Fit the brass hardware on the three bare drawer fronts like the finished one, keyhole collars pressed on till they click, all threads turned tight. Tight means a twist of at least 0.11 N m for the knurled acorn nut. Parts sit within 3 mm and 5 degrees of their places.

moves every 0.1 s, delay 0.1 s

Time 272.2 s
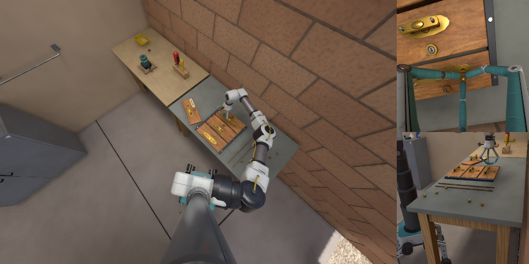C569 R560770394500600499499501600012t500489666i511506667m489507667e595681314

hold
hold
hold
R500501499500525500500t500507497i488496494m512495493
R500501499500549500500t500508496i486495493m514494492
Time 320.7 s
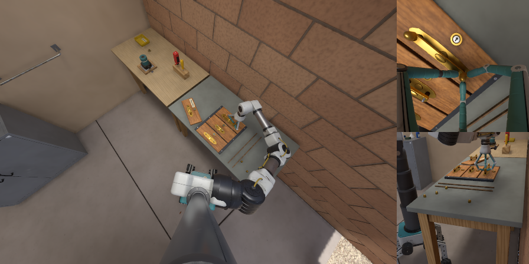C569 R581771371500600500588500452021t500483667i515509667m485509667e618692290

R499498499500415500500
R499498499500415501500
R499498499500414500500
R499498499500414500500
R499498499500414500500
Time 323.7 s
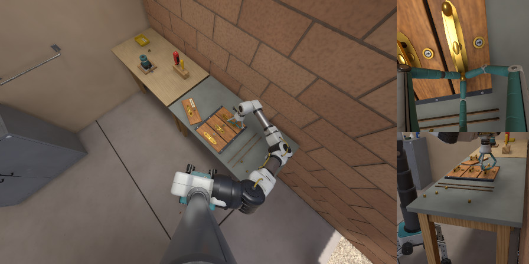C569 R581771371500600500598500481011t500489666i511506666m490507667e618690291

R499499500500586500500
R499499500500586500500
R499499500500586500500
R499499500500585500500
R499499500500585500500t500508496i487494492
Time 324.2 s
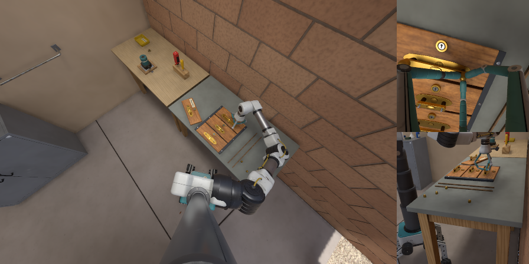C569 R581771371500600500526500403011t500489666i511506666m490507667e617695289

R499499500500585500500
R499499499499585500500e491516497
R499499499499585500500
R499499499499585500500
R499499499500586499500
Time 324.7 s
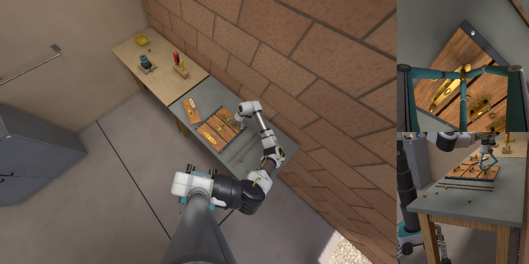C569 R581771371499600500425499434011t500489666i511506666m490507667e614700288

R499499499500586499500i486494492m512491492
R499499499499586499500
R499499499499585500500e486518497
R499499499500585500500
R499499499500581500500t500506497i490496494m510494494
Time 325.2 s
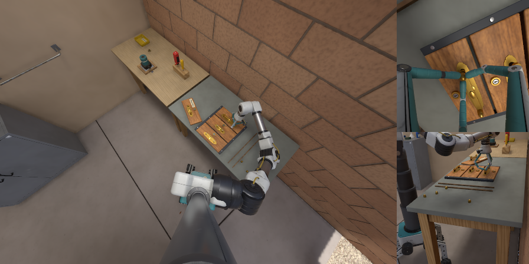C569 R581771371499600500408500538011t500488666i511506666m490506667e609707286

R499499499500563499500t500502499i496498498m504498498
R499499499500537499500t500499500i501499500m500501500
R499499499500496499500t500499500i501500500m499501500
R499499499500459500500t500498500i502501500m498501500
R499499499500433500500t500498500i502501500m498501500
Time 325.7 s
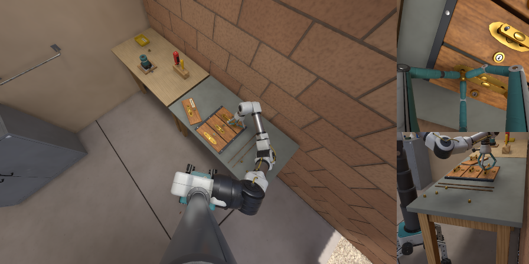C569 R582771371500600500429500570015t500486667i512507667m488507667e607709286

R499499500500421500500t500497500i503501500m498501500
R499499500500417500500t500498500i502501500m498501500
R499499499500415500500e511485503
R499499499500415500500
R499498499500414500500t500499501i500500501
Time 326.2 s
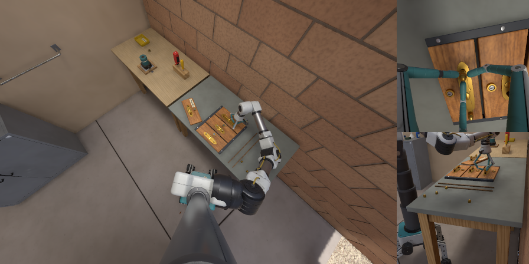C569 R581771371500600500404500472020t500484667i515508667m486509667e612703287

R499498499500415501500m499500500
R499498499500414501500
R499499499500414501500
R499498499501414500500
R499499499501414500500
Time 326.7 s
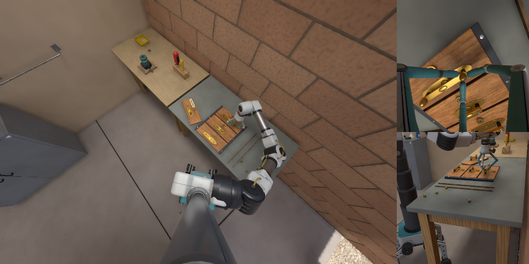C569 R581771371500600499484499401022t500483667i515508668m485509667e615696289

R499498499501415500500
R499499499500415500500e505490503
R499498500500415500500
R499499499500414500500
R499498500500414500500
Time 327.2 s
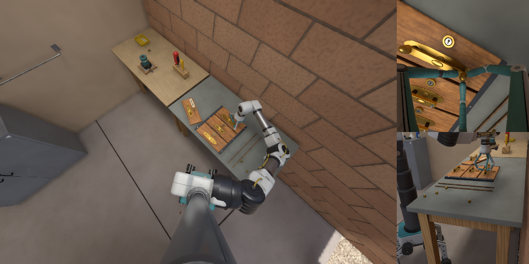C569 R581771371500600500574500433022t500483667i515508668m485509667e617693290

R499499499500414500500
R499498499500414500500
R499499499500414501500
R499499499500414501500
R499499499500414501500
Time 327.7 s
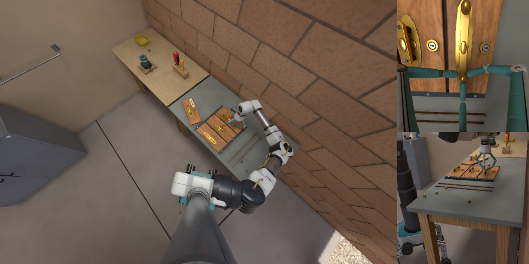C569 R581771371500600500588500548022t500483667i515508668m485509667e619687291

R499499499500415500500
R499498499500415500500
R499499499500419500500t500503500i497499500m502499500
R499498500500439500500t500505500i495498500m504498500
R499498500500463500500t500505500i495498500m504498500
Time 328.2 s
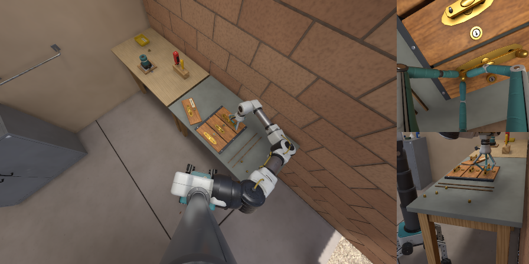C569 R581771371500600500501500600016t500486668i512507668m487508667e620684292

Rt500501500i496497500m504498500
Ri500499499m504498500
Rt500504498i497497497m503498498
Rt500509495i492495494m507496495
Rt500509494i490494494m508495494
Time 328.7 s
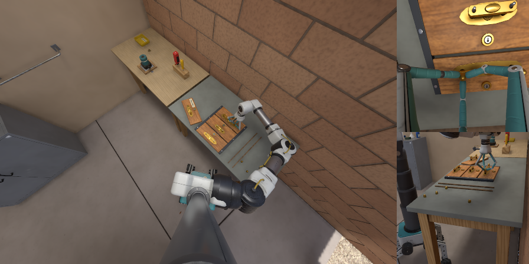C569 R581771371500600499486501599012t500487667i511507667m490506667e620683293

Rt500508495
Rt500507496
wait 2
R499499499500525500500e499507497
R499499499500549500500
R499499499500571500500
R499499499500580500500
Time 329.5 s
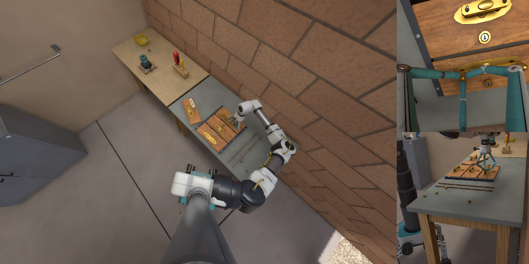C569 R581771371500600500513500599011t500488666i511506667m490506667e620685292

R499499499500583500500t500508496i489494494m509494494
R499499499500584500500t500509495i488493493m511493493
R499499499500585500500t500510495i487493493m512492492
R499499499500585500500
R499499499500586499500
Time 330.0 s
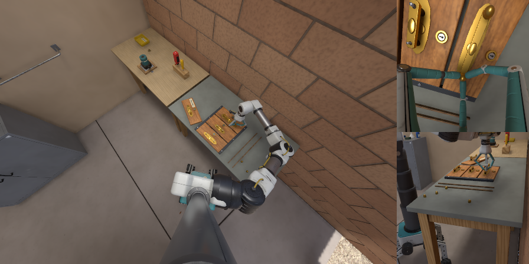C569 R582771371500600500594500535011t500488666i510506667m490506667e619688291

R499499499499585500500e494513497
R498499499499585500500
R498499499500585500500
R499499499500585499500
R498499499500585499500
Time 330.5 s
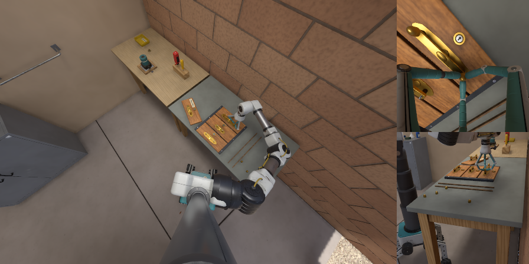C569 R581772371500600500573500432011t500488666i510507667m489506667e617693290

R498499500500585499500
R498499500500586500500
R499499500500586500500
R499499500500586500500e492516496
R499499500500585500500
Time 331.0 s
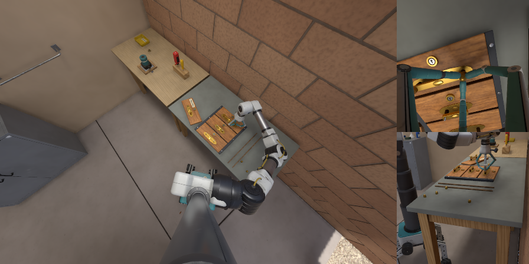C569 R581772371500600500482500402011t500488666i510507667m489506667e616696289

R499499500500585499500
R499499500500585499500
R499499500499585500500m513492491
R499499500499585500500
R499499500500585500500e486518497
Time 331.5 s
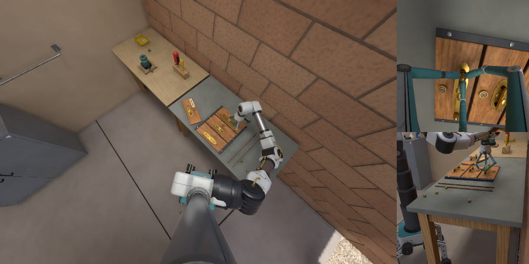C569 R581771371500600500404500473011t500488666i510507667m490506667e612702288

R499499500500585499500
R499499500500582499500t500507497i490494495m510494494
R499499499500563500500t500502499i496498499m504498498
R499499499500537500500t500500499i500501500m500501500
R499499499500496500500t500499499i501501500m499500500
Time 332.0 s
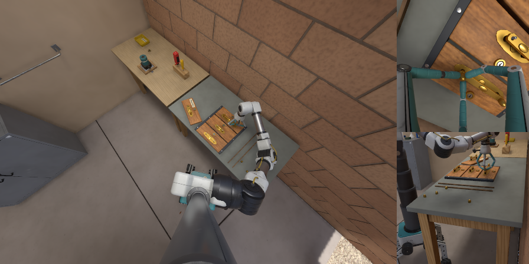C569 R581772372500600500434500575012t500487667i511507668m490507667e607710286

R499499499500459500500t500499500i502501500m498500500
R499499499500433500500t500498500i502501500m497501500
R499499499500421500500t500497500i502501500m497501500
R499499499500417500500m498501500
R499498499500416500500i501501500e511485504
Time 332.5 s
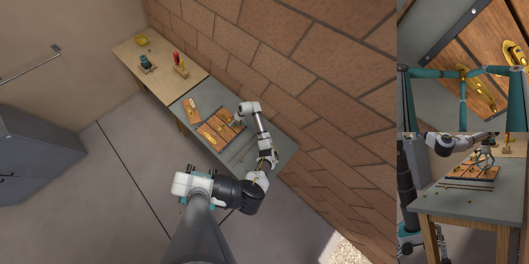C569 R581772371500600500404500527019t500484667i514508668m486508667e611705287

R499498499500415500500i501500500
R500498499501414500500t500500501m499500500
R499499499501414500500
R499498499500414500500
R499499499500414500500t500499500
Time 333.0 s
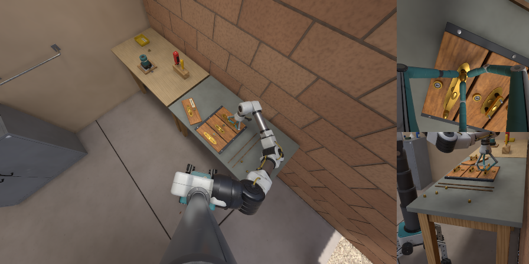C569 R582771371500600500434500425021t500483668i515509668m485508667e615699288

R499498500500414500500
R499499499500414501500
R499499499500415500500
R499499499500415500500e505490502
R499499499500415500500
